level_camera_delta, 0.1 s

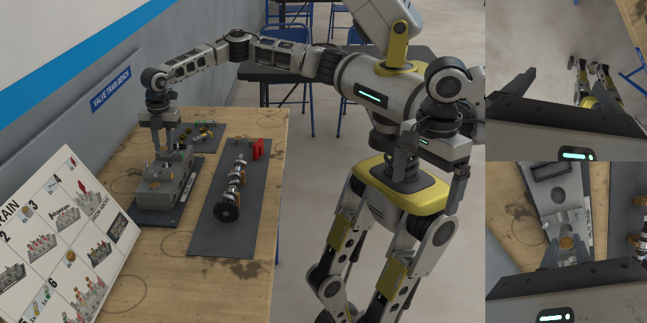R -257 613 1154, 0 100 0, 99 0 -13, 29. L 309 453 653, 0 100 0, -46 0 89, 110. Base. Camera 745, -2 50 86, 100 4 0

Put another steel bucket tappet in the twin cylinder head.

R499522501500500500492 L500500500 B500500500
